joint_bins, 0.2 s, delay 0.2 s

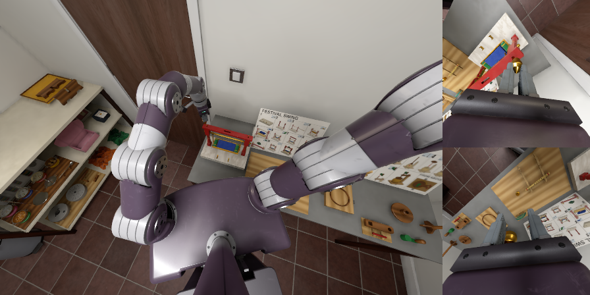R joints 86 19 -11 142 1 30 -32, 80 -460 411, 0 1 -100, 82 58 1, 46. L joints -24 47 14 68 4 48 -60, 526 -34 340, 2 -7 -100, 99 15 1, 15. Torso joints 968. Base. Camera 4 -16 984, 45 -10 -89, -21 -98 0

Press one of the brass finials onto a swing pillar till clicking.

128 128 128 128 128 128 128 126 126 127 130 130 130 125 130 1 128 128 128 128
